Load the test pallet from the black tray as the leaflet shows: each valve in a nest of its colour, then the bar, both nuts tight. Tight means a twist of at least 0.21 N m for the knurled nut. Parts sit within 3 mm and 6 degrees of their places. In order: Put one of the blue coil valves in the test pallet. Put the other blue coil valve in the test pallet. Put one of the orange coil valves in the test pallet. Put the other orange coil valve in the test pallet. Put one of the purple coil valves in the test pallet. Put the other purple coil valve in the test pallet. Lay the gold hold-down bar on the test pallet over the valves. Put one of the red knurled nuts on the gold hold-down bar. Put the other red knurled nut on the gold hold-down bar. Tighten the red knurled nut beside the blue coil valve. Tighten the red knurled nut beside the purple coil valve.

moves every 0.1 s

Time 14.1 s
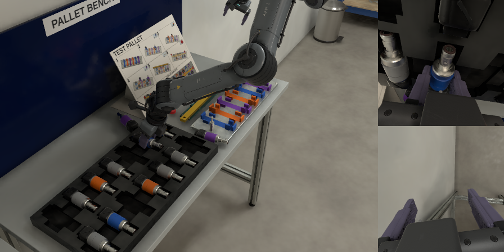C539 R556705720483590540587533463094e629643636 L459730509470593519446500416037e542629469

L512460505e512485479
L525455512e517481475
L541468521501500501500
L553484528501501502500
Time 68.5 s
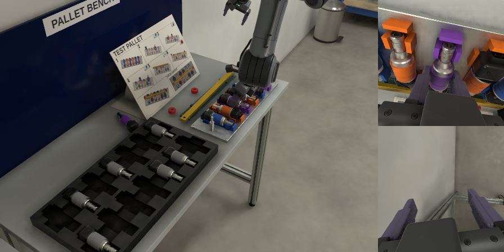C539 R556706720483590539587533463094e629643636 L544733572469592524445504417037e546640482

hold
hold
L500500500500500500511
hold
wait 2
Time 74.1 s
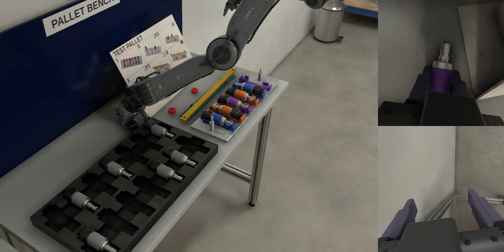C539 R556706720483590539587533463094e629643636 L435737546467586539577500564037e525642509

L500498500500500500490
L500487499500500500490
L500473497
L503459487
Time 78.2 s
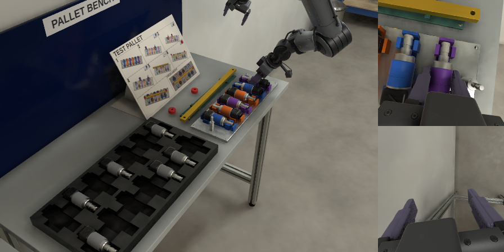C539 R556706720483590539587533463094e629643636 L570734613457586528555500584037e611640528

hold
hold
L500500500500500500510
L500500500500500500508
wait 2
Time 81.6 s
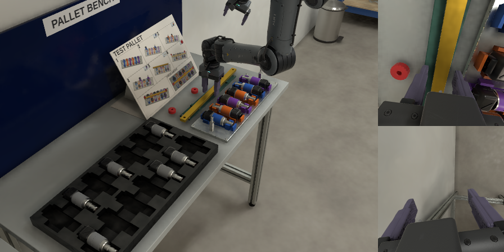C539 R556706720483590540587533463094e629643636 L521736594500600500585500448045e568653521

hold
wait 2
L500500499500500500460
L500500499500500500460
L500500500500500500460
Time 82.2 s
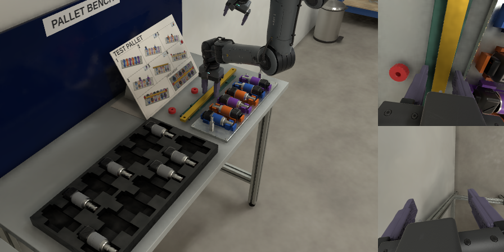C539 R556706720483590539587533463094e629643636 L521737594500600501585500448045e568653521

hold
hold
L500500500500500500464
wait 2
L500498500
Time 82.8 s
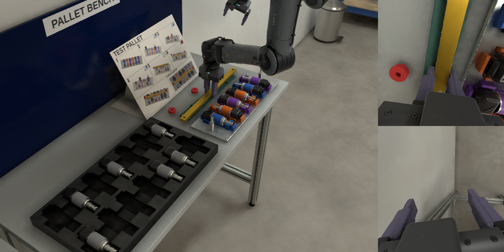C539 R556706720483590539587533463094e629643636 L521737594500600501585500448023e568653521

L500488500
L501475499
L507462496
L517455491
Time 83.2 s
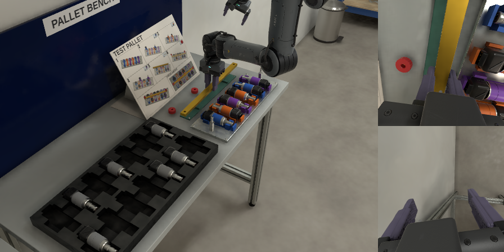C539 R556706720483590539587533463094e629643636 L522727593500600501585500448023e569653518

L533465481500501500500
L545481473500502500500
L548495471499502500500
L541503476499502500500
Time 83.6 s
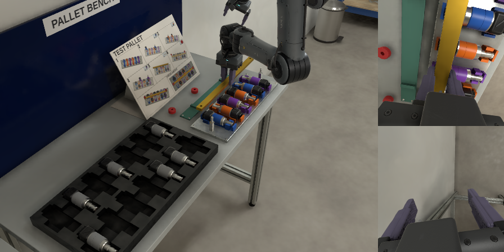C539 R556706720483590539587533463094e629643636 L540717583499600500584501446023e574650500

L528508484
L517509490
L508506496
hold
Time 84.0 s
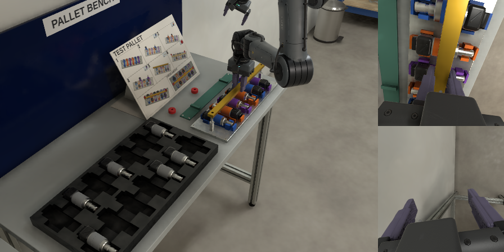C539 R556706720483590539587533463094e629643636 L549720578500600500584500445023e574647493

hold
hold
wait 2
L500501500
L500503500501500499500
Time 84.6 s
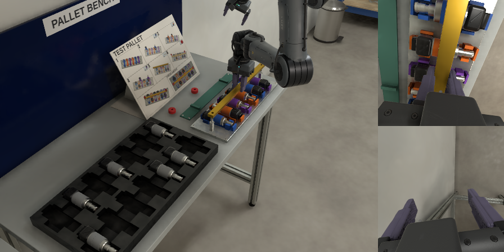C539 R556706720483590539587533463094e629643636 L549721578500600500584500445023e574647493

L500503500
L501502499
L500501499
L499501500500501500500
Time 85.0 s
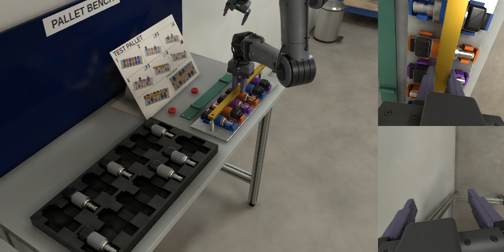C539 R556706720483590539587533463094e629643636 L549722578501600501584500445023e576647493

hold
L500500500
L500500500
L500501500
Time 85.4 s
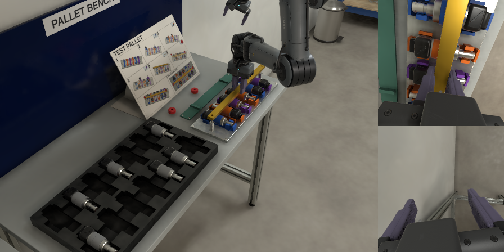C539 R556706720483590539587533463094e629643636 L549723578501600501583500445023e576647494

L500503500
L500504500
L500504500
L500505500
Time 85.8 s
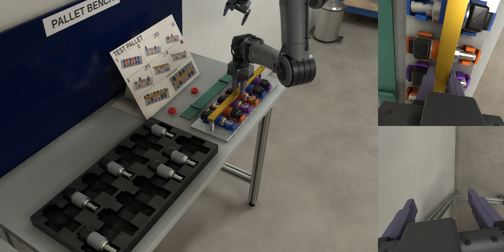C539 R556706720483590539587533463094e629643636 L549725578501600501583500445023e576648494

L500505500
L500504500e502501503
L500504500e502501503
L500504500e501500502
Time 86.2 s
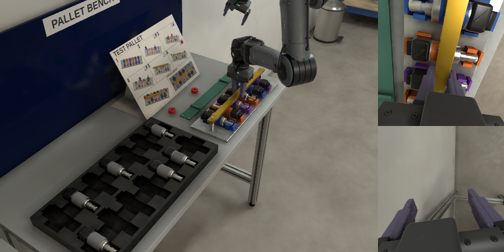C539 R556706720483590539587533463094e629643636 L549727578501600501583500445023e577648495

L500503500e499500501
Le499500501
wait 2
L500499500
hold
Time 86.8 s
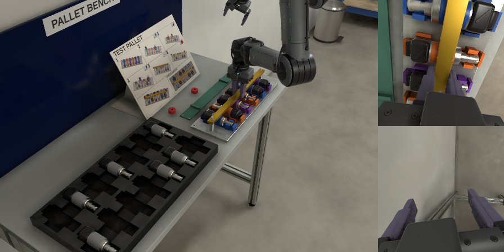C539 R556706720483590539587533463094e629643636 L549728578501600501583500445023e577648495

hold
hold
hold
L500500500500500500510
L500500500500500500508
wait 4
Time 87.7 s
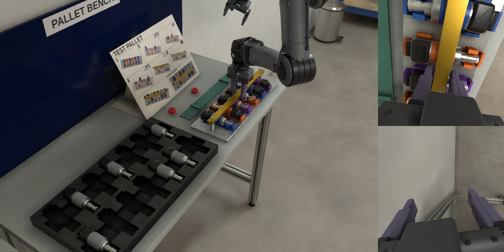C539 R556706720483590539587533463094e629643636 L549728578501600501583500445031e577648495

R497500494500498500460 L500494500
R493501485499493499460 L500483500
R487503472498488498460 L492475498501498501500
R480504460497483497500 L476471496502495502500
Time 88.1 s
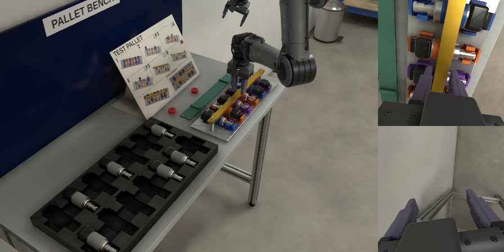C539 R553706713480591536591531472081e631642635 L548722578500600502584501446031e576647493

R477504453497480497471e514493506 L462476494505493505520
R476505451498478497500e515492511 L453486494509492509500
R477505450498477498500e511494512 L448493494511491510500
R475504449498478499500e507496513 L445495493511490509500
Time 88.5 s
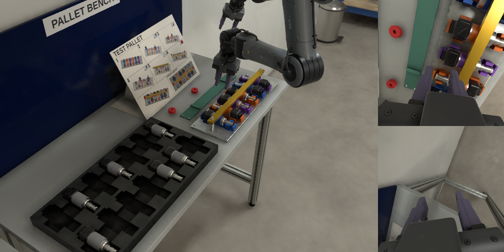C539 R543708691474593526597526502052e637639640 L528714575488598513589516457034e582646492

R475503450499478499500e503498516 L444497493508490506500
R476503450499478499500e499500517 L444500491504489501500
R476502449498477499500e495503518 L445503489499489496500
R475501449498477500500e491505517 L448505488493490491500
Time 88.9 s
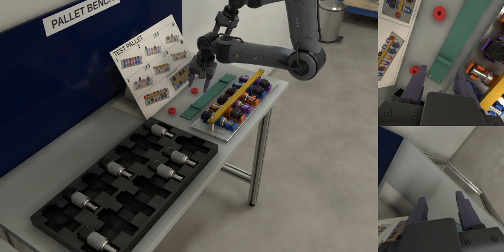C539 R532709669469594514591524534052e637639648 L504714570484597516594520473051e586650510

R475501450499478500500 L452508488491491489500
R475501449500478500500 L456513489491491490500
R477502449500477499500 L465522491492493492500
R478504449501478497500 L476530494495495495500
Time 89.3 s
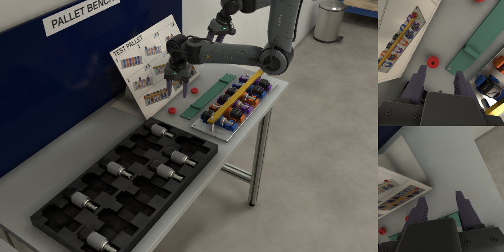C539 R522710646467594503574524563052e629642656 L485721566498600503599503484051e565653523

R478505449502478494500 L486531496497497498500
R480506451504478491500 L493525498
R480507452504479489500 L497515499500499500500
R481508454504479487500 L499506500
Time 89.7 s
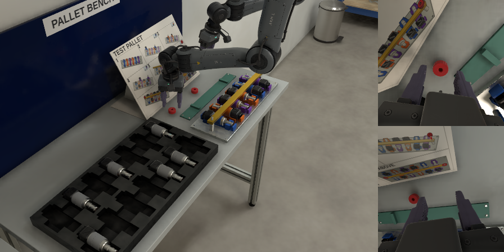C539 R513713625479598500551512585052e608650658 L480732565500600500599500487051e558653524

R482510454503480486500
R483515457503481487500
R486523465501484490500
R491532477500489494500
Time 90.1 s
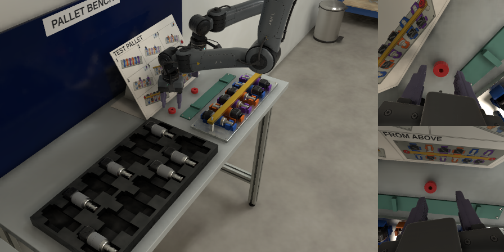C539 R506720606497600501526500597052e588653645 L480732564500600500599500488051e558653524

R495534487499494497500
R497527493499497499500
R499515497
R500506499
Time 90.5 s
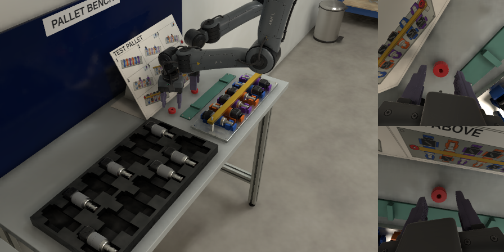C539 R504732602500600500520500598052e582653642 L480732565500600500599500488051e558653524

hold
hold
R499508499 L500508500
R498515497 L500515500
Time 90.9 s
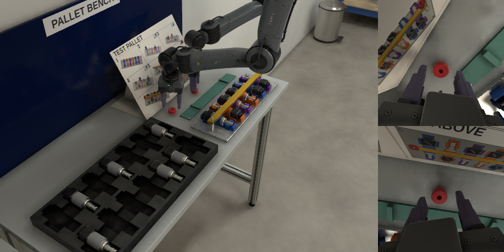C539 R504734602500600500520500598052e581653642 L480733565500600501599500488051e557653525

R498516498 L500517499
R499514499500499500500 L500514499
R501509500 L500508500
hold
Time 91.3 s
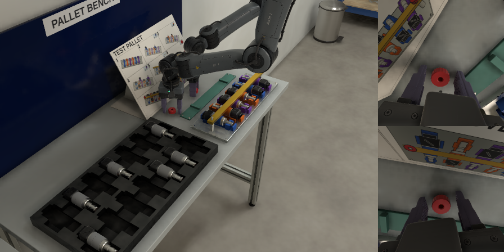C539 R504739601500600500519500598052e578652641 L480739565500600500599500488051e555652525

L500500500
hold
R500500500500500500460 L500500500500500500460
R500500500500500500460 L500500500500500500460
R499500500500500500460 L500500500500500500460
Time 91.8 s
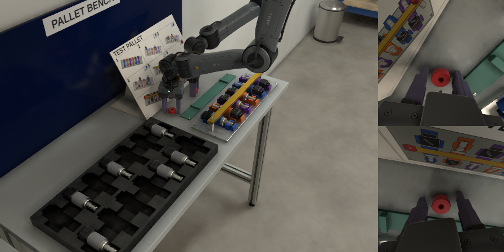C539 R504739601500600500519500598045e578652641 L480739565500600500599500488037e555652525

L500500500500500500460
R500500500500500500462 L500500500500500500469
hold
R500498500 L500498500
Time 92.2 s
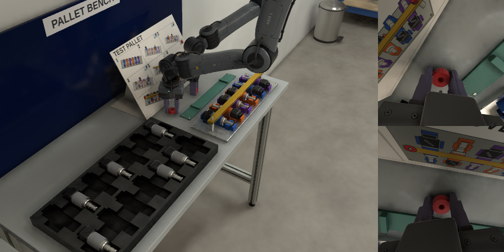C539 R504739601500600500519500598031e578652641 L480739565500600500599500488030e555652525

R500487500 L500487500
R501475500 L501475499
R506463501 L504462496
R512455503500498500500 L510455492499498500500
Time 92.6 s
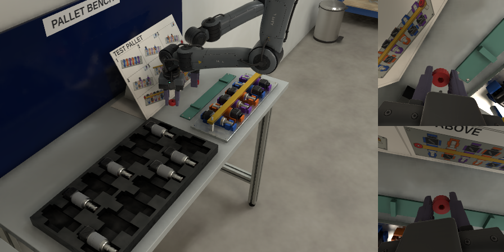C539 R505726602500600500519500598031e583653642 L482726563500600501599500488030e560653524

R520459506500485500500 L518460486499486500500
R526470508501471499500 L524471481500472500500
R529485508501461499500 L528484478500463499500
R528495508500456500500 L527495478500458499500
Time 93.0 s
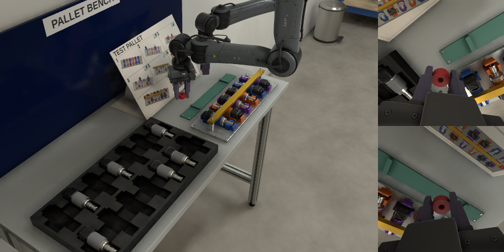C539 R516715605500600500472500596031e594653646 L492715555500600500595500532030e573653519

R527500508500454500500 L526500478500456500500
R526501508500454499500 L527500479500456500500
R526501508500454499500 L526500478500456500500
R526500508500454500500 L526501479500457499500
